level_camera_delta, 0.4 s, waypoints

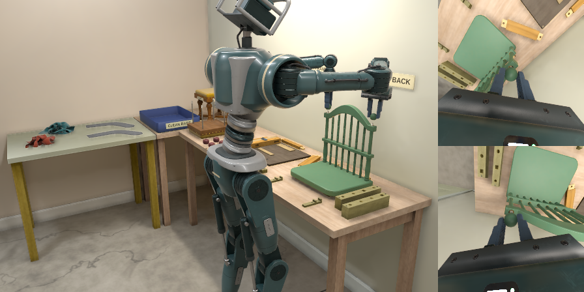R 645 423 1648, -2 100 0, -78 -2 62, 26. L 516 430 1896, 0 100 -1, 55 0 83, 26. Base. Camera 765, -1 31 95, 100 3 0

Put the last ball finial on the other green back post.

R500510500500492500475 L500501500500500500475
